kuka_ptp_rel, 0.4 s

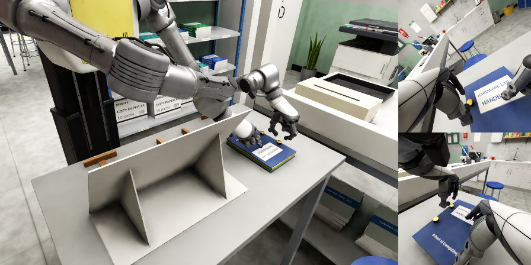R joints 79 13 -95 85 -151 50 -50, 564 207 48, -2 53 -85, 100 -2 -3, 71, tips 9 -10 133, 17 107 136, 7 47 81, -11 43 72. L joints 20 21 -12 102 17 -77 14, 665 287 57, 3 0 -100, -99 12 -3, 12, tips 16 -31 123, 18 -72 123, 6 -47 79, -11 -43 71. Torso joints 827. Base. Camera 832 -529 565, -46 70 -55, 82 57 4

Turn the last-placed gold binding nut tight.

R: PTP_REL {A1 -0.57, A2 -0.43, A3 -0.18, A4 -0.78, A5 -0.54, A6 -0.36, A7 0.03}
R: GRIP(71.9)
L: GRIP(11.9)
